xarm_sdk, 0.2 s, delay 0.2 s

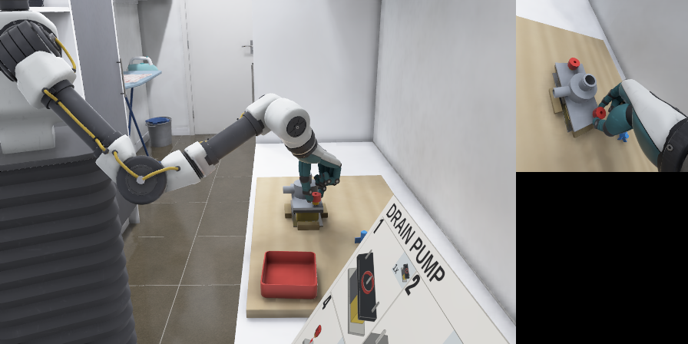R 567 -348 986, 0 0 -100, 94 33 0, 10, tips 15 29 124, 15 64 126, 6 43 74, -10 40 66, -22 39 59. Base. Camera 80 -1206 1390, 35 87 -33, 92 -38 -3
arm.set_servo_cartesian([567.3, -347.8, 986.2, -179.9, 0.0, 109.4])
arm.set_gripper_position(87)
arm.move_thumb(15.1, 29.1, 124.5)
arm.move_index(15.2, 64.3, 125.5)
arm.move_middle(6.4, 43.4, 73.8)
arm.move_ring(-9.6, 40.2, 65.7)
arm.move_little(-21.6, 39.2, 59.1)
base.move(0.0, 0.0, 0.0)

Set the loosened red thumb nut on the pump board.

arm.set_servo_cartesian([568.0, -348.5, 988.0, -179.9, -0.1, 123.6])
arm.set_gripper_position(0)
arm.move_thumb(16.0, 45.5, 119.6)
arm.move_index(17.3, 49.7, 121.0)
arm.move_middle(6.5, 43.5, 68.7)
arm.move_ring(-9.5, 40.2, 61.5)
arm.move_little(-20.5, 40.2, 55.7)
base.move(0.0, -0.1, 0.0)
